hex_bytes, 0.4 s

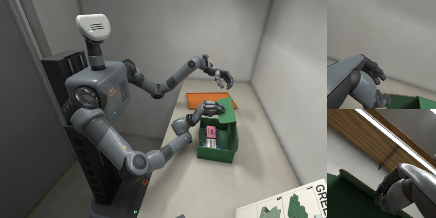R 257 420 657, 98 -3 -20, -3 -100 1, 0, tips 17 37 123, 24 51 123, 6 53 125, -13 51 121. L 339 392 861, 15 57 -81, -98 0 -18, 32, tips 17 -23 124, 26 -71 125, 6 -71 125, -15 -71 121. Base. Camera 1483, -1 53 85, 100 3 0

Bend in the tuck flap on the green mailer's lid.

7FE97785F9ED7FF7FFFEF7B66618C580D8D785D8008BA85B7F585F820800800800800800800A9F800800800800800800800800800800800800800800800
